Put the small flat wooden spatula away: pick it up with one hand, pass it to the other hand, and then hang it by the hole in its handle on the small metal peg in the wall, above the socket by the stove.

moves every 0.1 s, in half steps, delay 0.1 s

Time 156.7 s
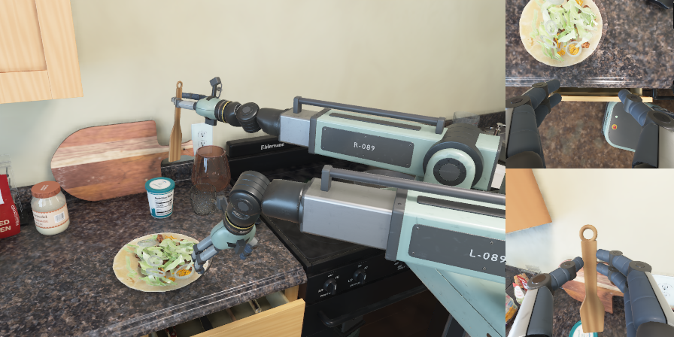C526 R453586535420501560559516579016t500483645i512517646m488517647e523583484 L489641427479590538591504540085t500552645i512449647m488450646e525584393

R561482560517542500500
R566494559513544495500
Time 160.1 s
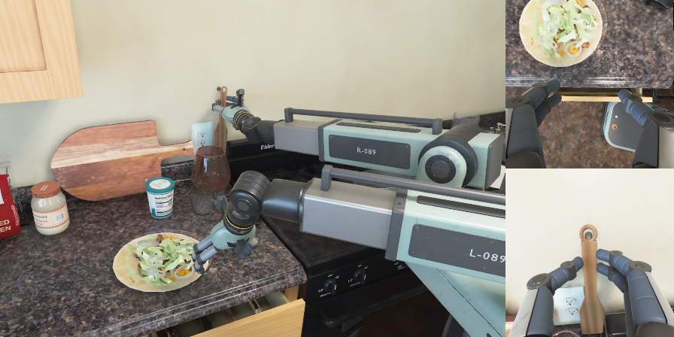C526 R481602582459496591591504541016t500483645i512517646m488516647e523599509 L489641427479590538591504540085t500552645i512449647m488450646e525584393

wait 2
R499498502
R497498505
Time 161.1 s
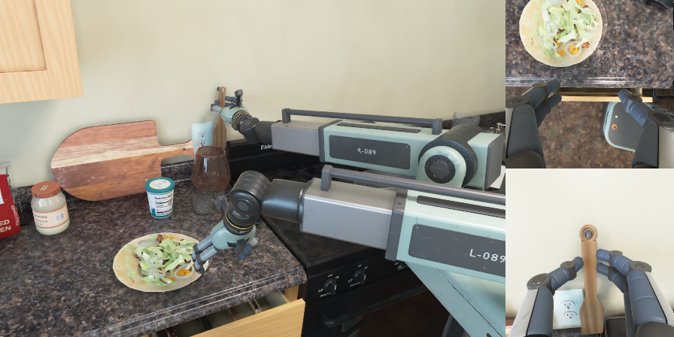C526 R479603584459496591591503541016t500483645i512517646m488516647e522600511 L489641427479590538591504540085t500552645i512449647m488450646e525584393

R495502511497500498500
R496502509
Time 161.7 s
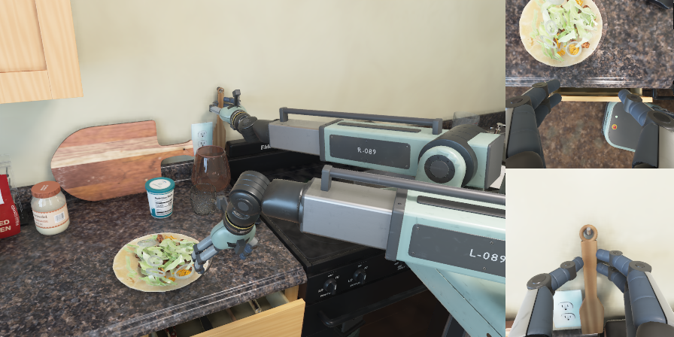C526 R478605587459498591591501541016t500483645i512517646m488516647e521601514 L489641427479590538591504540085t500552645i512449647m488450646e525584393

hold
hold
Rt500508498i500493498m500493498
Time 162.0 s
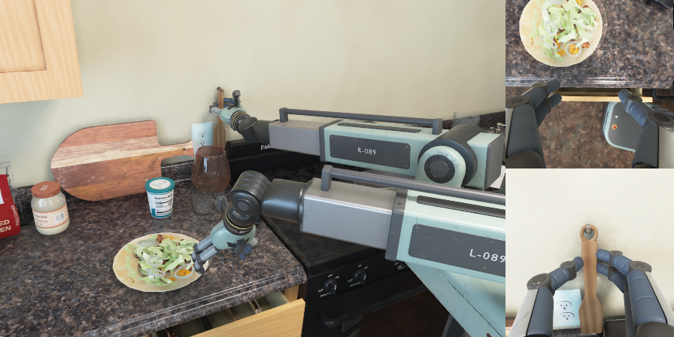C526 R478605587459499591591500541016t500483645i512517646m488516647e521601514 L489641427479590538591504540085t500552645i512449647m488450646e525584393

Rt500501500i500499500m500499500
Rt500498500i500502500m500502500
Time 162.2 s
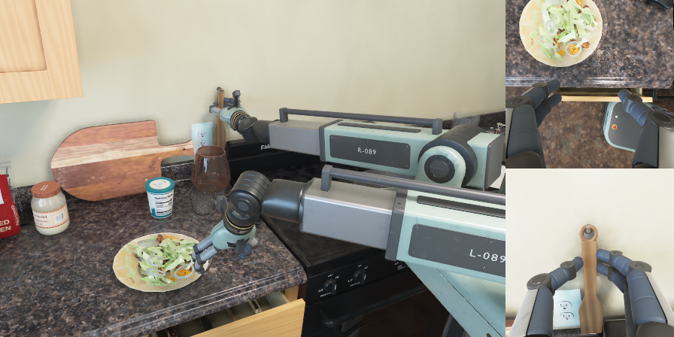C526 R478605587459499591591500541017t500482646i512517647m488516647e521601514 L489641427479590538591504540085t500552645i512449647m488450646e525584393

Rt500496499i500504500m500504500
Rt500490499i500511499m500512499
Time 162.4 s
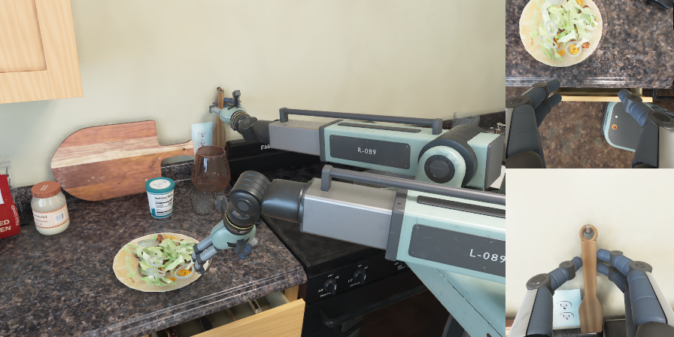C526 R478605587459499591591500541020t500480646i512518647m488518647e521601514 L489641427479590538591504540085t500552645i512449647m488450646e525584393

Rt500488500i500511500m500512500
Rt500492500i500508500m500509500
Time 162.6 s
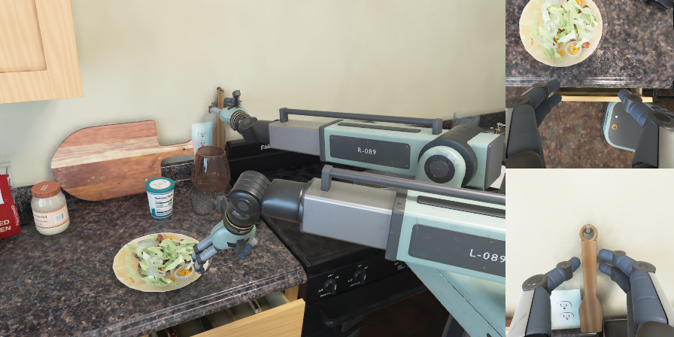C526 R478606587459499591591500541031t500475645i512524646m488523647e521601514 L489641427479590538591504540085t500552645i512449647m488450646e525584393

Rt500497500
Rm500501500
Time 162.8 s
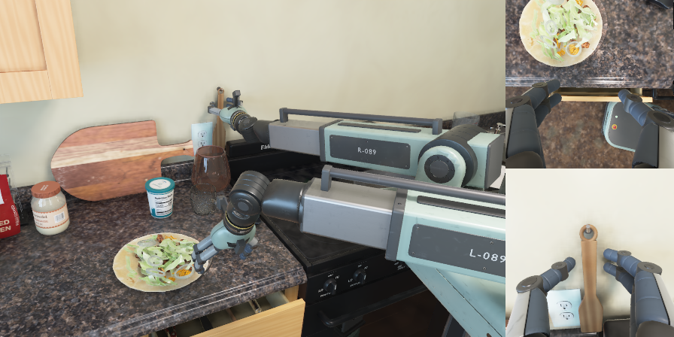C526 R478605587459499591591500541042t500470645i512529646m488529647e521601514 L489641427479590538591504540085t500552645i512449647m488450646e525584393

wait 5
R501496496
R504496491
R509494480t500488500i500512500m500512500
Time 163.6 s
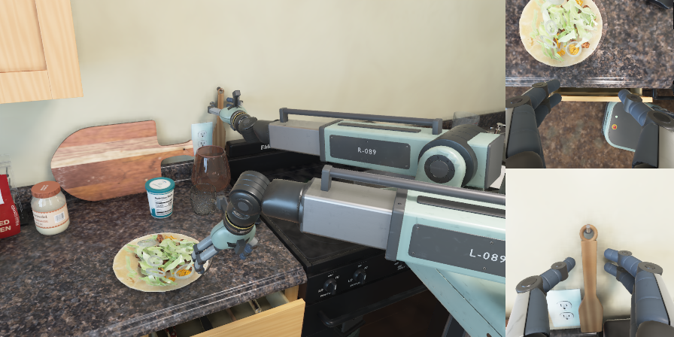C526 R478605587459499591591500541042t500470645i512529646m488529647e521601514 L489641427479590538591504540085t500552645i512449647m488450646e525584393

R515492464t500481500i500519500m500519500
R524490448
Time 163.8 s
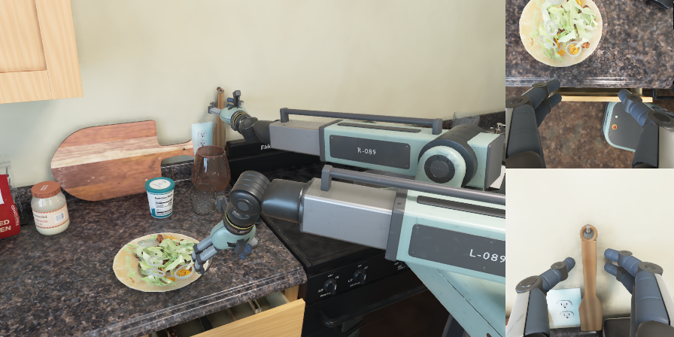C526 R479605586459499591591500541046t500468645i512531647m488531647e521601513 L489641427479590538591504540085t500552645i512449647m488450646e525584393

R530486433
R536486425
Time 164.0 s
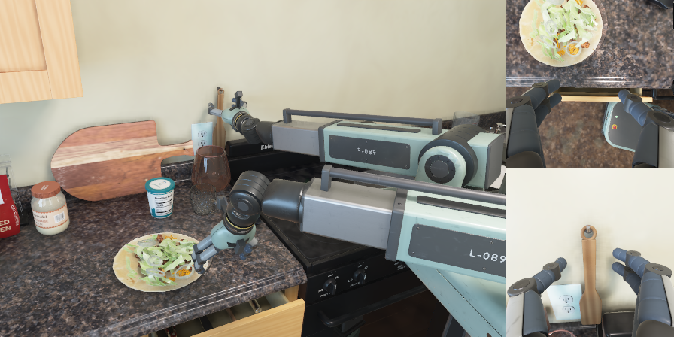C526 R480605582459499591591500541072t500454646i512544647m488544647e523600510 L489641427479590538591504540085t500552645i512449647m488450646e525584393

R538484419
R539484417
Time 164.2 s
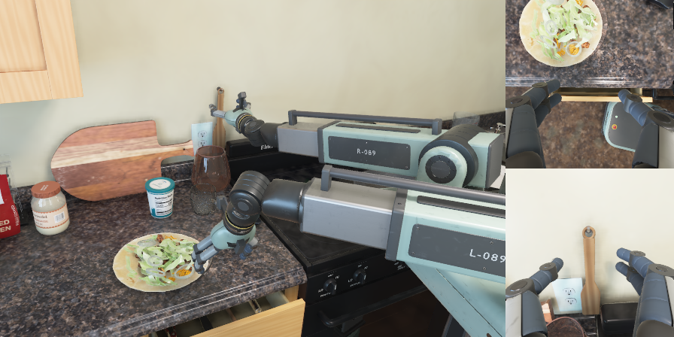C526 R483604576459499591591500541079t500451645i512547647m488547647e527599504 L489641427479590538591504540085t500552645i512449647m488450646e525584393

R539484417
R537486423
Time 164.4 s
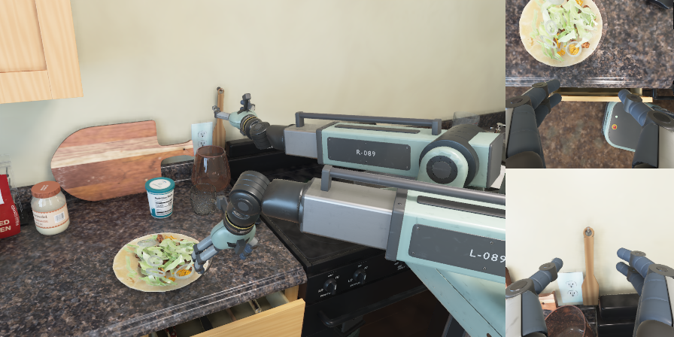C526 R487603569459499591591501541079t500451645i512547646m488548647e530598497 L489641427479590538591504540085t500552645i512449647m488450646e525584393

R532488434
R522490452
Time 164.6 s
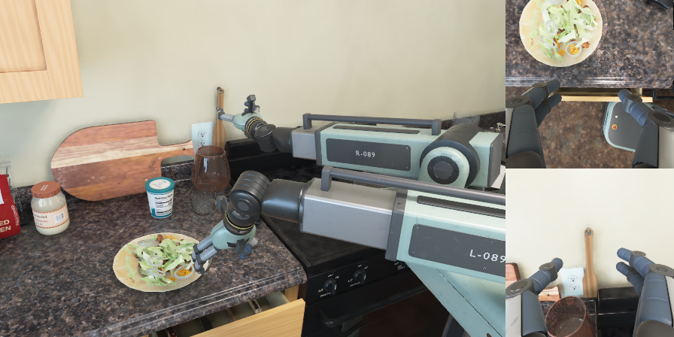C526 R490601562459499591591500541079t500451645i512548646m488548647e534597491 L489641427479590538591504540085t500552645i512449647m488450646e525584393

R512494472
R505496486
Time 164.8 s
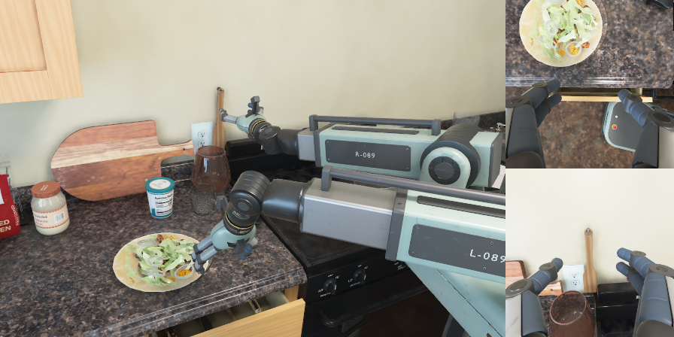C526 R493601557459499591591501541079t500451645i512548646m488548647e537596486 L489641427479590538591504540085t500552645i512449647m488450646e525584393

hold
hold
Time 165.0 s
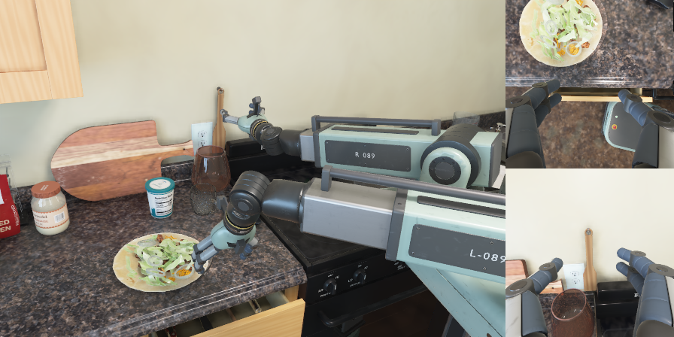C526 R493601556459499591591500541079t500451645i512548646m488548647e538596485 L489641427479590538591504540085t500552645i512449647m488450646e525584393

hold
hold
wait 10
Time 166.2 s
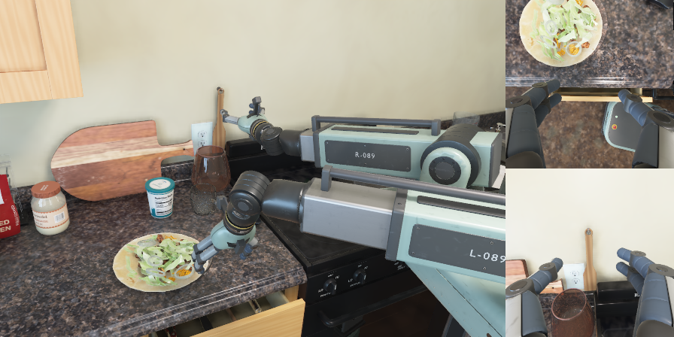C526 R493601556459499591591500541079t500451645i512548646m488548647e538596485 L489641427479590538591504540085t500552645i512449647m488450646e525584393

hold
hold
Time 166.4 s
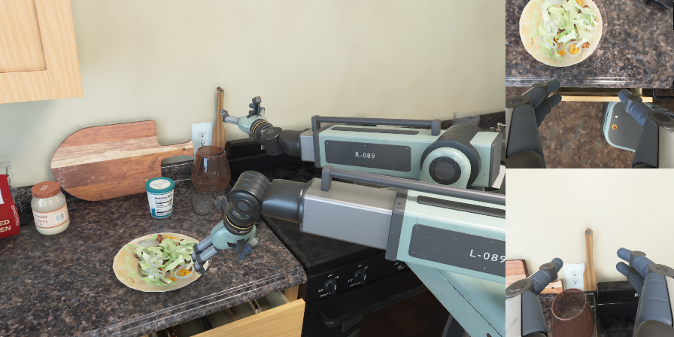C526 R493601556459499591591500541079t500451645i512548646m488548647e538596485 L489641427479590538591504540085t500552645i512449647m488450646e525584393

done
